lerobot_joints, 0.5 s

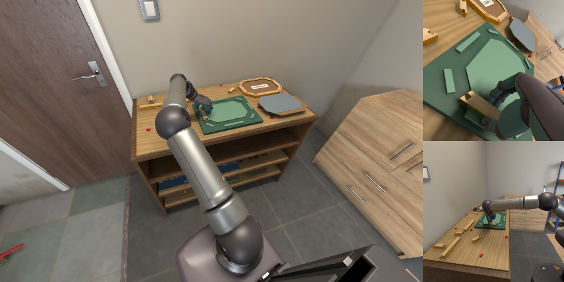R joints -7 59 -41 48 -3 76 85, 673 -210 53, -2 -1 -100, -18 -98 1, 22, tips 15 27 124, 23 64 125, 6 63 126, -10 42 56, -22 42 51. Torso joints 537. Base. Camera 12 114 603, 59 -34 -73, -49 -87 0
{"j1.pos": -7.4, "j2.pos": 59.4, "j3.pos": -41.2, "j4.pos": 48.3, "j5.pos": -3.1, "j6.pos": 76.5, "j7.pos": 84.9, "grip.pos": 23, "thumb_x.pos": 15.2, "thumb_y.pos": 26.9, "thumb_z.pos": 124.4, "index_x.pos": 23.3, "index_y.pos": 63.9, "index_z.pos": 125.1, "middle_x.pos": 6.3, "middle_y.pos": 63.3, "middle_z.pos": 125.7, "ring_x.pos": -9.9, "ring_y.pos": 42.4, "ring_z.pos": 56.0, "little_x.pos": -21.8, "little_y.pos": 41.7, "little_z.pos": 51.0, "t1.pos": 537.3, "forward.pos": 0.0, "left.pos": 0.0, "turn_left.pos": 0.0}

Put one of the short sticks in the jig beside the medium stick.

{"j1.pos": -11.6, "j2.pos": 54.0, "j3.pos": -39.4, "j4.pos": 51.3, "j5.pos": -5.4, "j6.pos": 71.3, "j7.pos": 75.6, "grip.pos": 36, "thumb_x.pos": 15.2, "thumb_y.pos": 21.4, "thumb_z.pos": 124.4, "index_x.pos": 23.2, "index_y.pos": 71.3, "index_z.pos": 125.1, "middle_x.pos": 6.4, "middle_y.pos": 72.5, "middle_z.pos": 125.6, "ring_x.pos": -9.9, "ring_y.pos": 41.2, "ring_z.pos": 63.1, "little_x.pos": -21.2, "little_y.pos": 40.0, "little_z.pos": 55.7, "t1.pos": 537.3, "forward.pos": 0.0, "left.pos": 0.0, "turn_left.pos": 0.0}
